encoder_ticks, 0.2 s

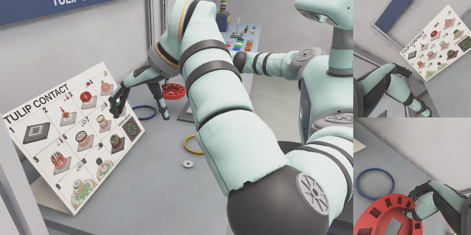R joints 67 52 -34 84 83 -111 89, 633 -289 103, -11 5 -99, 93 -36 -12, 21, tips 13 23 104, 20 56 105, 6 56 105. L joints 89 87 -39 119 125 -119 101, 466 277 305, 0 0 -100, -99 -14 0, 81, tips 13 10 103, 18 -89 104, 3 -89 105. Torso joints 205. Base. Camera 266 684 563, 25 -82 -51, -95 -30 1
2812,2645,1658,3004,2994,779,3061,21,13,23,104,20,56,105,6,56,105,3058,3040,1609,3405,3467,693,3201,81,13,10,103,18,-89,104,3,-89,105,205,0,0,2048

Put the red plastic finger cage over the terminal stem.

2801,2689,1670,3087,3057,739,3091,6,17,53,91,18,41,100,5,42,98,3058,3041,1610,3407,3468,693,3201,81,13,10,103,18,-89,104,3,-89,105,205,0,0,2048
